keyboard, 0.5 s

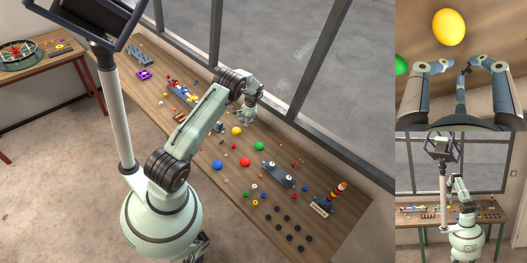R 285 986 899, 0 100 0, 21 0 98, 37, tips 0 -25 146, 25 12 147, -24 12 146. Base. Camera 1021, 0 76 64, 100 0 0

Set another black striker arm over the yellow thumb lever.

> d2 r1 s2 k5 q8 j1 x15
